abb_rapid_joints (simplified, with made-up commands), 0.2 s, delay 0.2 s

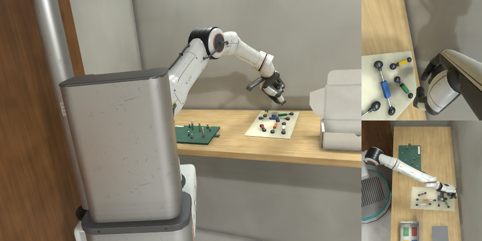R joints 38 50 63 -161 -24 118, 741 -533 63, 2 -57 -82, 99 13 -7, 9, tips 24 45 155, 25 89 157, 9 62 105, -14 57 94, -30 56 85. Torso joints 520. Camera -706 -171 496, 94 10 -31, 7 -99 -11
MoveAbsJ [37.6,50.1,63.4,-161.4,-24.3,118.0], v10, fine, tool0;
g_MoveTo 9.2;
Set_thumb [24.3,44.7,154.7];
Set_index [25.4,88.7,156.6];
Set_middle [8.8,61.7,105.2];
Set_ring [-13.8,56.8,94.1];
Set_little [-29.9,55.6,84.9];
Set_torso [520.5];

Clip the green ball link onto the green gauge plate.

MoveAbsJ [38.2,49.9,64.3,-161.0,-23.7,117.2], v40, fine, tool0;
g_MoveTo 8.7;
Set_thumb [24.4,45.2,154.9];
Set_index [25.3,88.9,156.7];
Set_middle [8.8,61.7,105.3];
Set_ring [-13.9,56.8,94.1];
Set_little [-29.6,55.6,85.0];
